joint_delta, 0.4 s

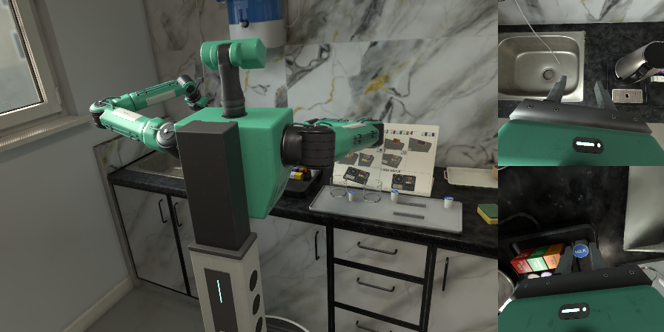R joints 78 18 -91 71 80 -82 59, 684 -72 52, 0 0 -100, -10 -100 0, 34. L joints 134 78 -121 116 81 -68 24, 581 432 345, 59 -1 -81, -22 -96 -15, 56. Torso joints 662. Base. Camera -943 -517 804, 83 40 -39, 40 -91 -10

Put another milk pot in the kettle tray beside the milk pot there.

R547557512595532457510500 L500499500501500500501500 B500500500
